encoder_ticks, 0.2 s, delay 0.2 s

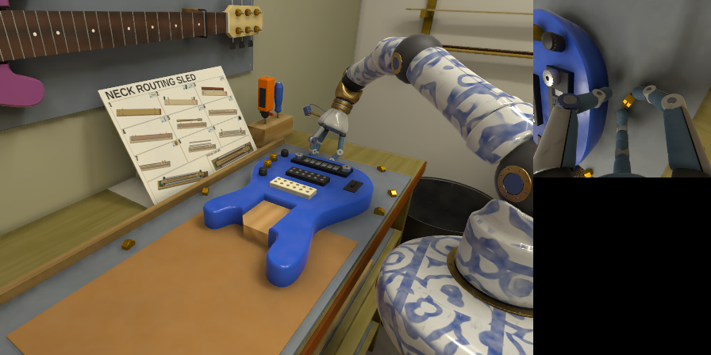R joints 42 66 -10 49 34 81 53, 543 -339 35, 16 44 -88, -30 -83 -47, 35, tips 0 -25 146, 22 13 147, -22 13 147. Torso joints 592. Base. Camera 139 558 459, 49 -75 -45, -83 -56 3
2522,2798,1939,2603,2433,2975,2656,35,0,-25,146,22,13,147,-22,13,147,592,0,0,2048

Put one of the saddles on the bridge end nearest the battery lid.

2522,2798,1939,2603,2433,2975,2656,15,0,-17,145,13,7,145,-13,7,145,592,0,0,2048
